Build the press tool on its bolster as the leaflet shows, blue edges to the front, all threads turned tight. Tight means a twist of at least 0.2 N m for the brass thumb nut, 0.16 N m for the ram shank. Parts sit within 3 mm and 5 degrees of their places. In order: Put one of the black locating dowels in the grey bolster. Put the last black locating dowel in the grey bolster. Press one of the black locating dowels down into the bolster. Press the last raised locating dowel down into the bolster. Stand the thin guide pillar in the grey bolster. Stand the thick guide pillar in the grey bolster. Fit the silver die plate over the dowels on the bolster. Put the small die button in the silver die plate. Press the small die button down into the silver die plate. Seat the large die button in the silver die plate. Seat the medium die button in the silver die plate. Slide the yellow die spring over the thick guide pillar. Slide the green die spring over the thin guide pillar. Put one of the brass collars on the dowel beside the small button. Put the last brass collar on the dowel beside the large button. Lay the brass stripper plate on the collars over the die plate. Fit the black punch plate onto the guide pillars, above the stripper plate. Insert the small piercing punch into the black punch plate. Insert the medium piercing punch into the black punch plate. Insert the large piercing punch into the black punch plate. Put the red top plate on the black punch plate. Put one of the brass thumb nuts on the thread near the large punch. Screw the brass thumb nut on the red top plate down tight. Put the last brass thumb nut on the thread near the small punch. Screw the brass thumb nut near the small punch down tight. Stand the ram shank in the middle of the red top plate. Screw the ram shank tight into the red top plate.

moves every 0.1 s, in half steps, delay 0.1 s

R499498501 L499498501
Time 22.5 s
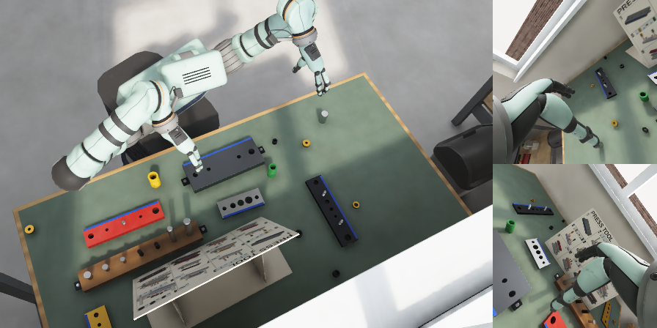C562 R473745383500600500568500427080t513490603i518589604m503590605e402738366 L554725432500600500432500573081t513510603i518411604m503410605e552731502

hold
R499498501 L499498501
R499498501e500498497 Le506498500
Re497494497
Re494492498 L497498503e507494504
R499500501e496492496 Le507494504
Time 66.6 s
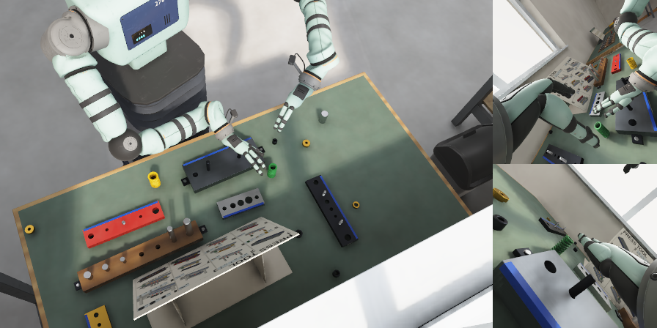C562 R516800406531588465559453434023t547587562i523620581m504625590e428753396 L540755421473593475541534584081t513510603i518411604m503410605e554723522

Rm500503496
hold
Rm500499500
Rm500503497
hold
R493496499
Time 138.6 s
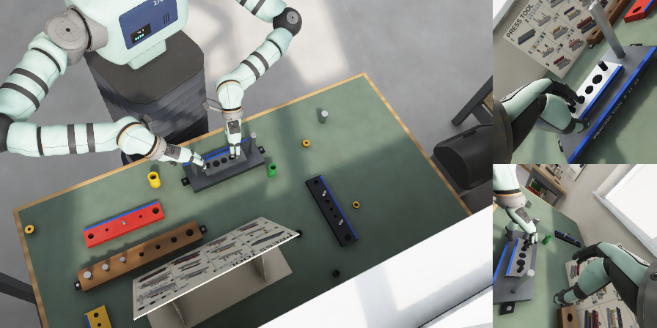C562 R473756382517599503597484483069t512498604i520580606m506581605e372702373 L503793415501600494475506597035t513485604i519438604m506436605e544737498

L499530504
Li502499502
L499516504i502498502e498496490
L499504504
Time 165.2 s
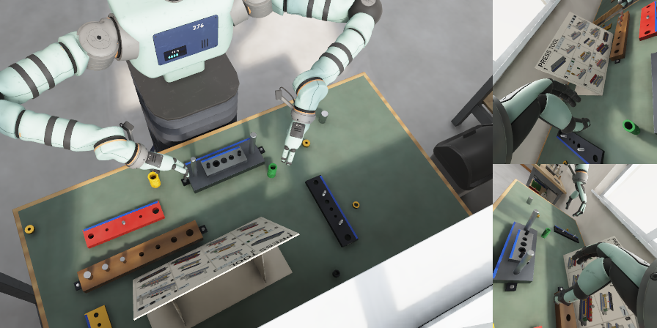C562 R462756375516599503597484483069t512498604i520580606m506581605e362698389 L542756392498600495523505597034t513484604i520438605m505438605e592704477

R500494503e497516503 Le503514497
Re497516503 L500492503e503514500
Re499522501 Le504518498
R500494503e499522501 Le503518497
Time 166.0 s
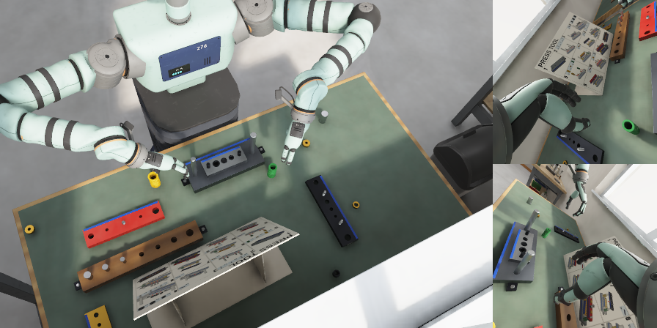C562 R462756376516599503597484483069t512498604i520580606m506581605e361707391 L542756393498600495523505597034t513484604i520438605m505438605e593711477

Re499528501 Le502524494
Re500530500 Le502524494
Re500532500 Le504526493
Re501534499 Le504528493
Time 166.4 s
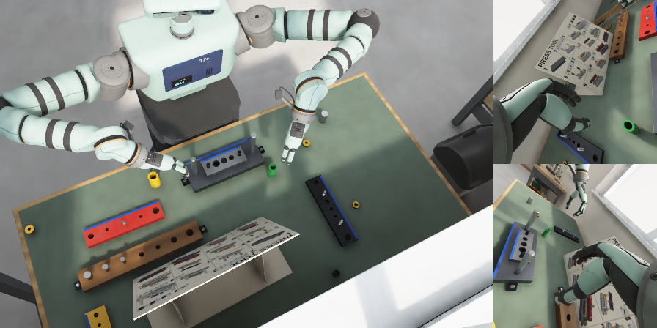C562 R462756376516599503597484483069t512498604i520580606m506581605e361713392 L542756393498600495523505597034t513484604i520438605m505438605e594716476

Re503538497 Le502528491
Re504540496 Le504530490
Re504542493 Le505532488
Re505540491 Le503532487
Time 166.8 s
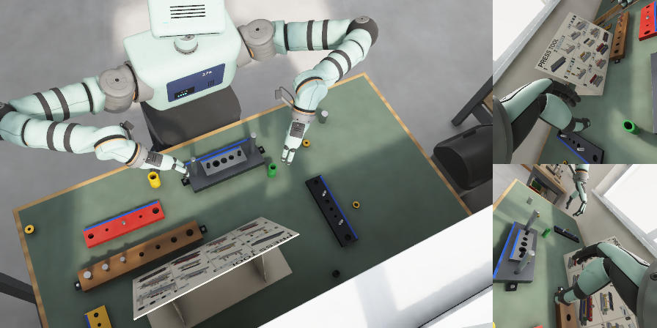C562 R462756376516599503597484483069t512498604i520580606m506581605e361721392 L542756392498600495523505597034t513484604i520438605m505438605e595722475

Re505540491 Le503530487
Re508544488 Le502532486
Re509548484 Le505536483
Re512548481 L499498501e503536481
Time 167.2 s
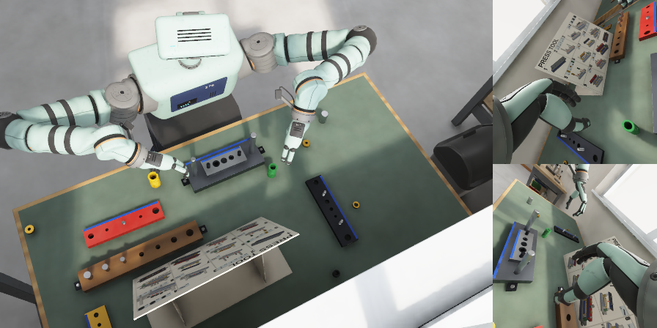C562 R462756376516599503597484483069t512498604i520580606m506581605e362731390 L542756393498600495523505597034t513484604i520438605m505438605e596729472

R499498501e512542481 Le502530483
R500500503e510534482 Le503526484
Re509526484 L499498504e502522486
Re508522485 Le502518489
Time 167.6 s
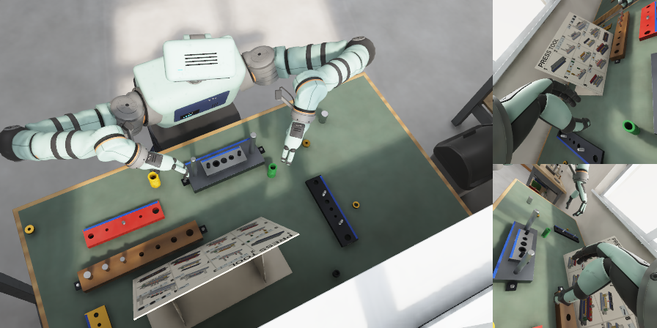C562 R462756376516599503597484483069t512498604i520580606m506581605e364740387 L542756392498600495523505597034t513484604i520438605m505438605e596736469

Re508520485 Le502516489
R500500500 L500502500
Re505510491 Le501508493
hold
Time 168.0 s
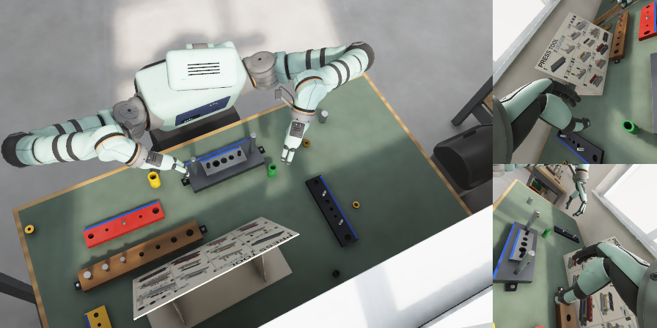C562 R462756376516599503597484483069t512498604i520580606m506581605e365744385 L542756392498600495523505597034t513484604i520438605m505438605e597739468

hold
hold
hold
L510506485500496500500i500499500m500499500
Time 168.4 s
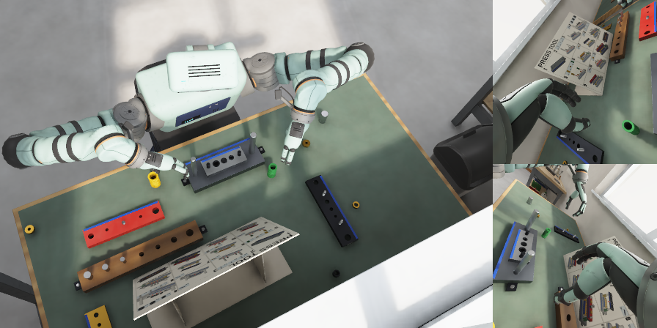C562 R462756376516599503597484483069t512498604i520580606m506581605e365744385 L542756393498600495523505597034t513484604i520438605m505438605e597739468

L522516463501490499500
L533528436501484499500
L544536414500478500500
L551542403500474500500
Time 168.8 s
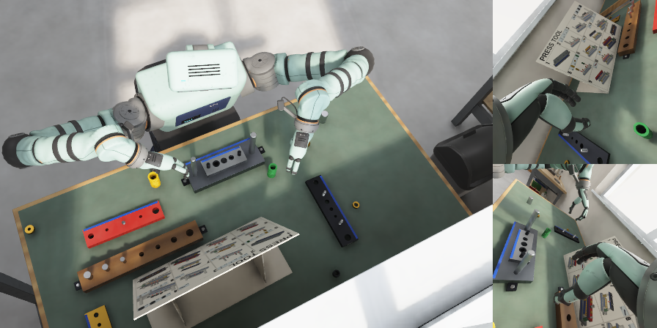C562 R462756376516599503597484483069t512498604i520580606m506581605e365744385 L547760384499600496516504599034t513484604i520437605m505437605e596741462

L553544400501474499500
L553544400501474499500
L553542400499472499500
L553542400499472499500
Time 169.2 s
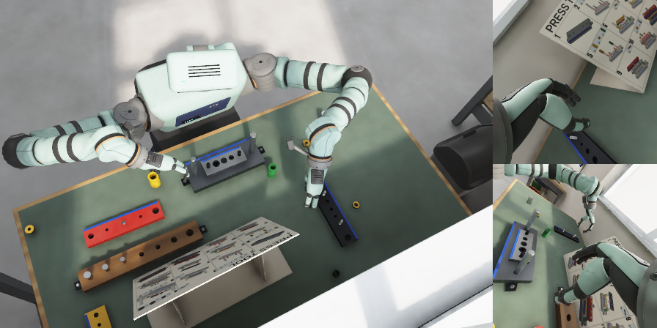C562 R462756376516599503597484483069t512498604i520580606m506581605e365744385 L558769362499600498497502600035t513484604i520437605m505437605e594746448

L553544400501474499500
L553544400501474499500
L553542400499474499500
L551540406497474497500
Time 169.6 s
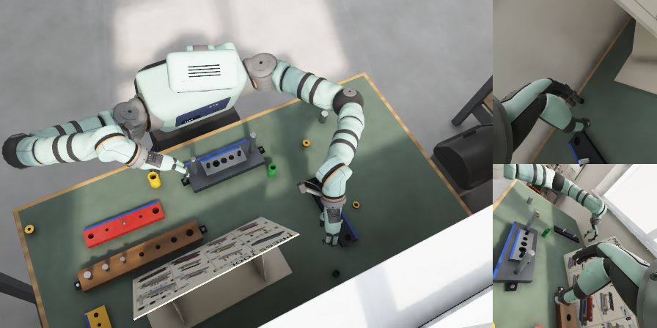C562 R462756376516599503597484483069t512498604i520580606m506581605e365744385 L570779339500600500477500597035t513484604i520437605m505437605e586752432

L546540415499476499500
L533548441499480499500
L519554466499482499500
L510544485
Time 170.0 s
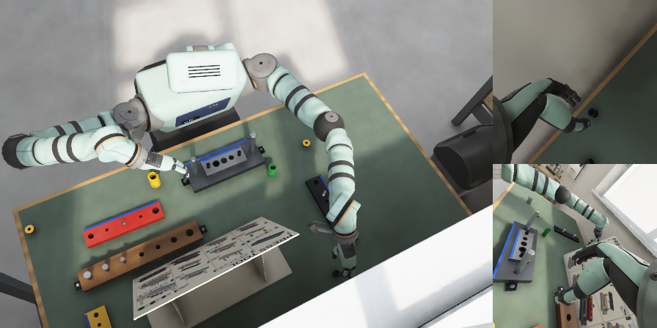C562 R462756375516599503597484483069t512498604i520580606m506581605e365744385 L580789321500600501460499592035t513484604i520437605m505437605e572757416

L504528498497496497500
L499514504
hold
hold
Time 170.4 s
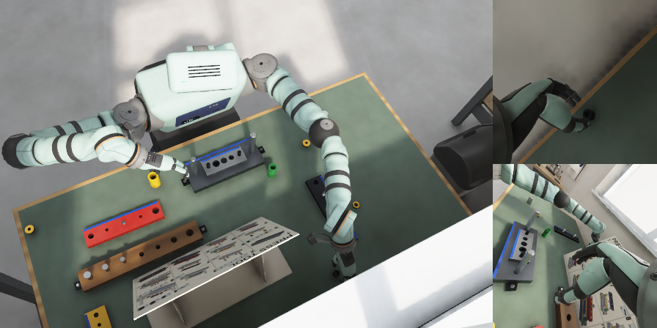C562 R462756376516599503597484483069t512498604i520580606m506581605e365744385 L582797319501600500456500590035t513484604i520437605m505437605e571761414

hold
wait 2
L500496506
hold
hold
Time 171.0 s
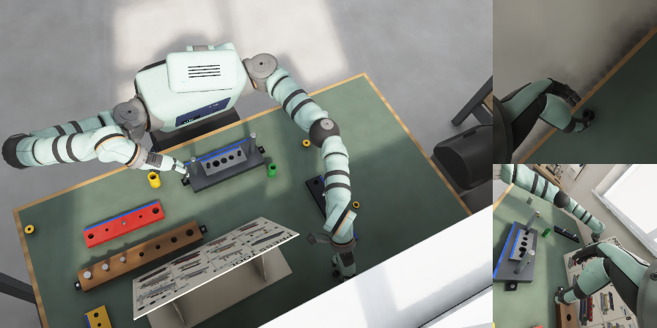C562 R462756376516599503597484483069t512498604i520580606m506581605e365744385 L581797319501600500456500590035t513484604i520437605m505437605e571761414

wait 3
L499508504
L499518504
L499522504500500503500
L500518506
